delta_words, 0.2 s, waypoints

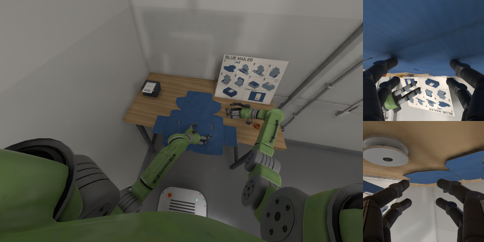R 331 646 531, -62 50 61, -72 -5 -70, 44, tips 18 -30 147, 18 30 146, -18 29 146, -18 -29 146. L 121 681 369, 56 61 56, -70 -1 71, 84, tips 18 50 146, 18 -50 147, -18 -50 147, -18 50 147. Base. Head 8 56. Camera 1580, 0 83 56, 100 0 0

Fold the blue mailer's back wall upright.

R left 3 down 4 away 4 tipaway 3 ccw 4 tipleft 2 open 1t500500499i500500500m500500500r500500500 L left 1 down 7 near 4 tipaway 5 tipleft 2 close 1t500500500i500500500m500500500r500500500 B500500500
